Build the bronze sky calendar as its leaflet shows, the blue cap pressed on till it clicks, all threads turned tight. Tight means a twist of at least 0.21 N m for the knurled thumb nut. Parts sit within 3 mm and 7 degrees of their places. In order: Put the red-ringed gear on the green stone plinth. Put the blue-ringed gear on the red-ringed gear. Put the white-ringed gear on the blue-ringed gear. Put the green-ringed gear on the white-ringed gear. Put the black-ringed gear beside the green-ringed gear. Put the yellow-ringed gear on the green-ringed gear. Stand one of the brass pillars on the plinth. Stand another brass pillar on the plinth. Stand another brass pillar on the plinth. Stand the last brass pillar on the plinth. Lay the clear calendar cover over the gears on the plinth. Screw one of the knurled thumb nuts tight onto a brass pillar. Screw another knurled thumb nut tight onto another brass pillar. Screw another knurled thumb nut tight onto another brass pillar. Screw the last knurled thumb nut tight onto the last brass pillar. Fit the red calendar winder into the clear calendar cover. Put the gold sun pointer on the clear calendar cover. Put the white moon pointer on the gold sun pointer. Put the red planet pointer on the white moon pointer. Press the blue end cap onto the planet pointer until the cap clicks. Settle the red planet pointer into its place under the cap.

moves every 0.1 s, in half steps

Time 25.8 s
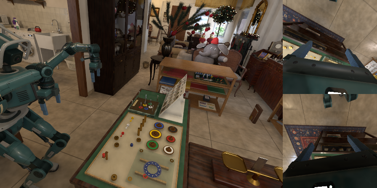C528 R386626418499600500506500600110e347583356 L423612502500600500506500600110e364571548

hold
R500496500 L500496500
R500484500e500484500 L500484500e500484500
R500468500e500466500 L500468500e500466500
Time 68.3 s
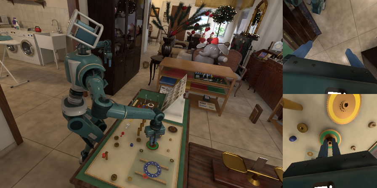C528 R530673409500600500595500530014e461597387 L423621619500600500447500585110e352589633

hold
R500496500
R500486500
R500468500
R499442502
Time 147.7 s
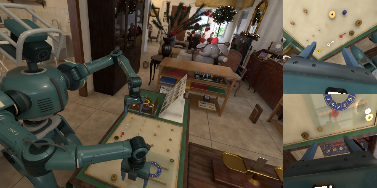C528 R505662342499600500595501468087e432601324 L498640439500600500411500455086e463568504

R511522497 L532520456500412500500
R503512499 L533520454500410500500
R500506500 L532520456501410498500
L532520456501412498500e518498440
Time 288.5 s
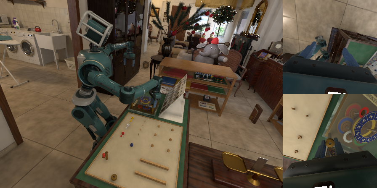C528 R535657491499600501463498593028e487603433 L477621629500600500595500468086e417590670

hold
R500500500500514500500
R500500500500556500500
R500500500499594502500
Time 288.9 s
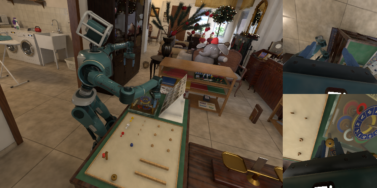C528 R535657491499600501481498598027e487604433 L477621629500600500595500468086e417590670

R500500500499608502500
R500500500499608502500
R500500500500612504500
R500500500500612504500
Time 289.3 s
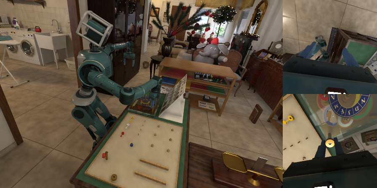C528 R535657491499600501560500580027e487605433 L477621629500600500595500468086e417590670

R499500497498612503500
R499500497498612503500
R499500497498612503500
R499500497500610504500
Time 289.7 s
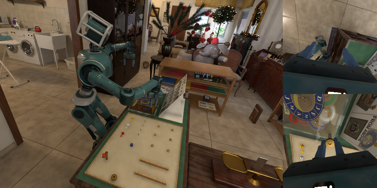C528 R535657491499600501600501509027e487606434 L477621629500600500595500468086e417590670

R497500498500612504500
R497500498500612504500
R497500498499612506500
R497500498499612506500
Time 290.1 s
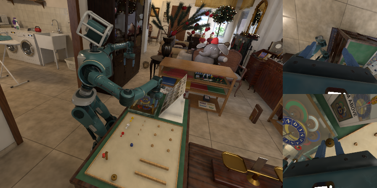C528 R536657491499600501572501431027e487608434 L477621629500600500595500468086e417590670

R497500498501610505500e500500500
R497500498501612505500
R496500500501612505500
R496498500500610504500
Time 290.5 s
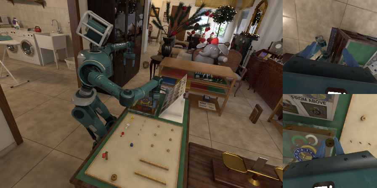C528 R536657491499600502496501400027e487609434 L477622629500600500595500468086e417590670

R496498500500610504500
R496498500500610504500
R496498500500610504500
R497498501500610504500
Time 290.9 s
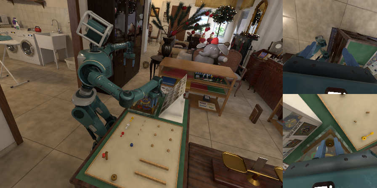C528 R536657491499600502423501437027e486611434 L477622629500600500595500468086e417590670

R497498501500610504500
R497498501500612504500
R497498501500610504500
R497498501501596503500
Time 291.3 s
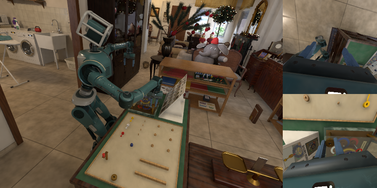C528 R535657491500600502401499515027e486613434 L477621629500600500595500468086e417590670

R497498501501556503500
hold
hold
R499498502501500503510
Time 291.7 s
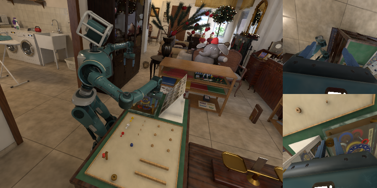C528 R535657491500600502408499539027e486613434 L477621629500600500595500468086e417590670

R499498502501500503509
hold
hold
R501500498500498500500
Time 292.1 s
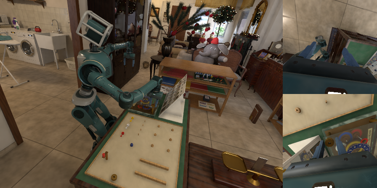C528 R535657491499600502408498539036e486613435 L477621629500600500595500468086e417590670

R501500498498466499500
R500500500499420497500
R500502500499394497500
R498502499499388497500
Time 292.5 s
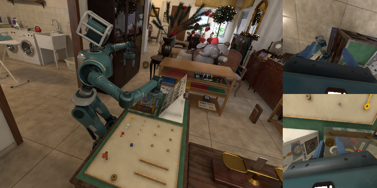C528 R535657491499600501401499489036e486612434 L477621629500600500595500468086e417590670

R500500500499388497500
R500500500499388497500
R500500500499388497500
R500500500499386497500
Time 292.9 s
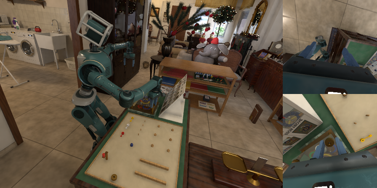C528 R535657491499600501443501418036e486610434 L477621629500600500595500468086e417590670

R500500500499388497500
R500498500500388496500e500488496
R500500500500386496500
R500500500499386497500
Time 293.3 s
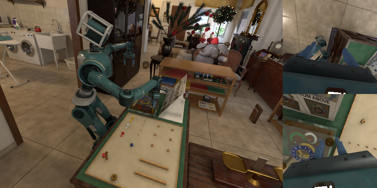C528 R535657491501600501526501403036e486608433 L477622629500600500595500468086e417590670

R500500500498388496500
R502500501499386497500
R500500500499386497500
R500500500499386497500
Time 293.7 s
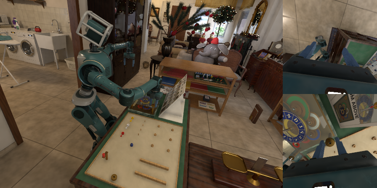C528 R535657491501600502590500456036e486607433 L477621629500600500595500468086e417590670

R500500500499386497500
R500500500499386497500
R500500500499386497500
R499500502499388497500
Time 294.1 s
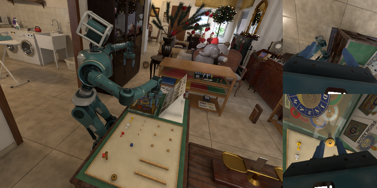C528 R535657491501600502591499541036e486606432 L477621629500600500595500468086e418590670

R500500500499422497500
R500500500501468498500
R500500500500494500500
hold
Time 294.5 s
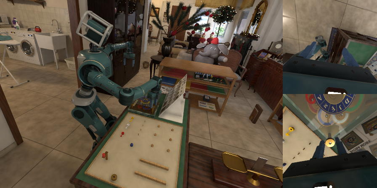C528 R535657491501600503571498570036e486605432 L477621629500600500595500468086e418590670

R500500500500500500464
hold
hold
hold
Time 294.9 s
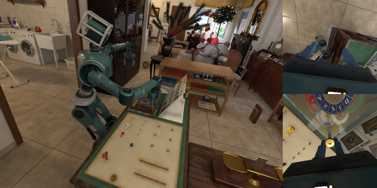C528 R535657491501600503571497570027e486605432 L477621629500600500595500468086e417590670

R500500500500502500500
R500500500501532503500
R500500500501576503500e500498500
R498500499501600503500
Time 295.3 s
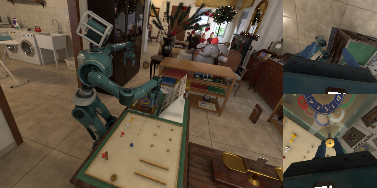C528 R535657491501600503588498547027e486605432 L477621629500600500595500468086e417590670

R498500499501604505500
R498500499501604505500
R498500499501608505500
R498500499501606505500
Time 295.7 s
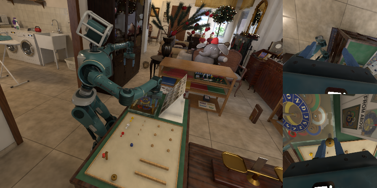C528 R535657491501600503595500469027e486607432 L477622629500600500595500468086e417590670

R498500499503604507500
R498500499503606507500
R498500499501606505500
R497500501502606504500
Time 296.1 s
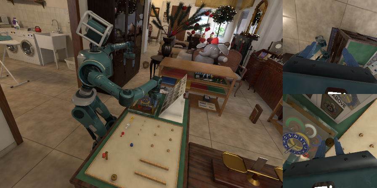C528 R536657491501600503553502415027e486608433 L477621629500600500595500468086e417590670

R497500501504606505500e500502500
R497500501504606505500
R497500501504606505500
R497500501504584505500
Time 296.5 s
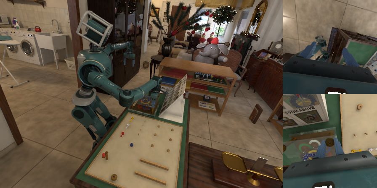C528 R536657491501600502466502406027e486609433 L477622629500600500595500468086e417590670

R497500501503554502500
R497500501502530501500
R497500501502518501500
R497500501502512501500
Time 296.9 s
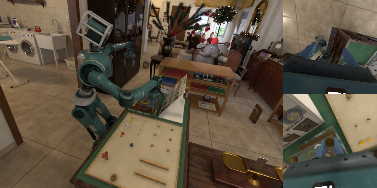C528 R535657491501600502441502420027e486610433 L477621629500600500595500468086e417590670

R497500501502512501500
R500500500500500500500
hold
hold
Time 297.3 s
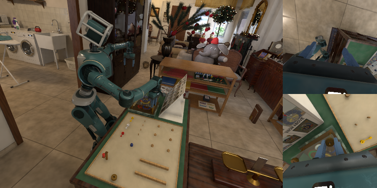C528 R535657491501600502438502421027e486610433 L477621629500600500595500468086e417590670

hold
hold
R500500500500512500500
R500500500500524500500
R500500500500528500500
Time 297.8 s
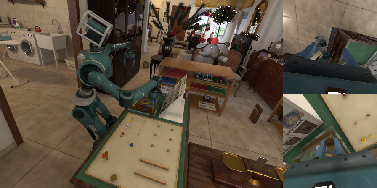C528 R535657491501600502432502426027e486610433 L477621629500600500595500468086e417590670

R500500500502524501500
R500500500502514501500
hold
hold
hold
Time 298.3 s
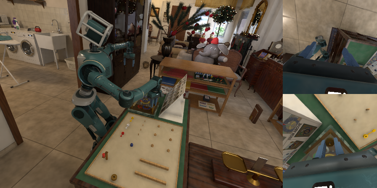C528 R535657491501600502425502434027e486610433 L477621629500600500595500468086e417590670

hold
R500500500500502500521
hold
hold
hold
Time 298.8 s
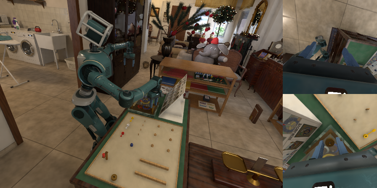C528 R535657491501600502425502434045e486610433 L477621629500600500595500468086e417590670

hold
hold
R500494500
R500484500
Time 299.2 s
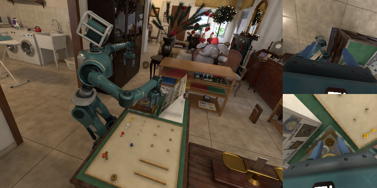C528 R535656491501600502425502434048e486610433 L477621629500600500595500468086e417590670

R495470490500498500500
R487458471500492500500
R477462446500482500500
R466478421500474500500
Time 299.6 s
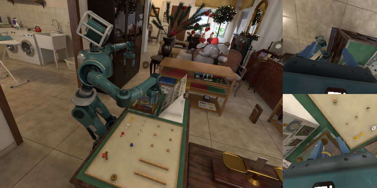C528 R532648482501600502431502427048e483607428 L477621629500600500595500468086e417590670

R462494409500468500500
R462504409498464499500
R464510413497464501500
R466510418499464502500
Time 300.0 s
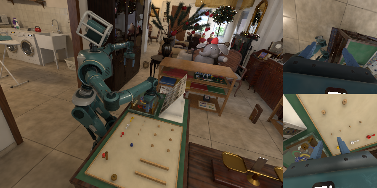C528 R524649462500600502453502412048e468604415 L477621629500600500595500468086e417590670

R467510424500464500500
R469508427498464499500
R472508431497464501500
R472508431499464502500
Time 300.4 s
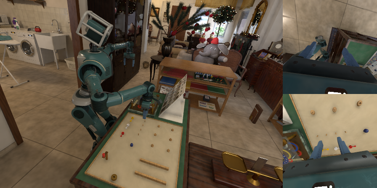C528 R517651446500600502479502402048e455601407 L477621629500600500595500468086e417590670

R472508434500464500500
R472508434498464499500
R472508434498464499500
R472508434500464500500
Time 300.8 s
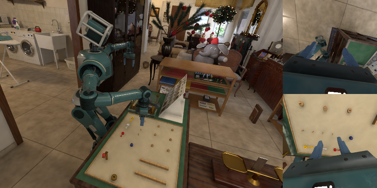C528 R511653431500600502506502400048e443598402 L477621629500600500595500468086e417590670

R475508438500464500500
R475508438497464501500
R475506438497464501500
R475506438500464500500
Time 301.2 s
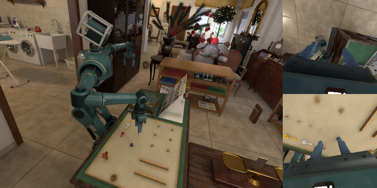C528 R505654417499600501534501406048e434594401 L477621629500600500595500468086e417590670

R473508437500464500500
R473508437498464499500
R473508437498464499500
R472508434498462499500
